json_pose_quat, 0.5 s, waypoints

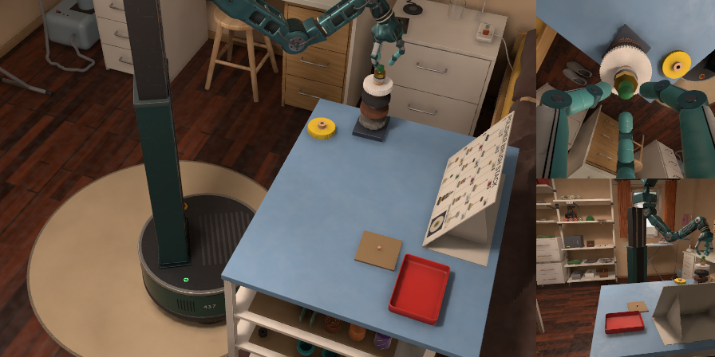R 637 11 297, 0 0 -100, -94 33 0, 40, tips 0 -28 153, 24 14 152, -25 14 152. Base. Camera 2 -1736 1545, 10 70 -70, 99 -14 1
{"arm": {"position": [0.637, 0.011, 0.297], "rotation": [0.001, -0.580, 0.815, 0.002], "gripper": 0.040, "thumb": [0.000, -0.028, 0.153], "index": [0.024, 0.014, 0.152], "middle": [-0.025, 0.014, 0.152]}, "base": [0.000, 0.000, 0.000]}

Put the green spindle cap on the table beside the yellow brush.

{"arm": {"position": [0.637, 0.011, 0.269], "thumb": [0.000, -0.028, 0.152], "index": [0.025, 0.014, 0.152], "middle": [-0.024, 0.014, 0.153]}}
